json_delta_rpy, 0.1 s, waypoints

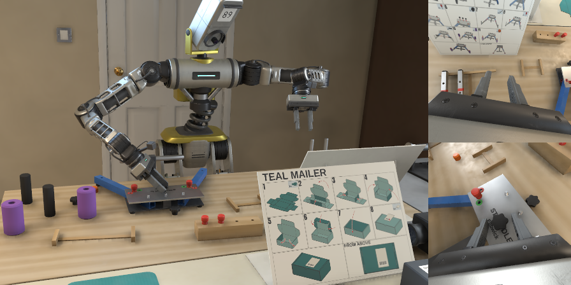R 445 -245 60, 23 67 -70, 94 -33 0, 50. L 457 275 253, 57 -15 -81, -26 -97 -1, 36. Base. Camera 1925 -550 670, -91 30 -28, 30 95 4

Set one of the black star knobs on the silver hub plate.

{"right": {"position": {"x": -0.6, "y": -1.9, "z": 6.0}}, "left": {"position": {"x": 0.5, "y": -0.5, "z": 0.1}, "rotation": {"roll": 0.1, "pitch": 0.3, "yaw": -0.4}}}
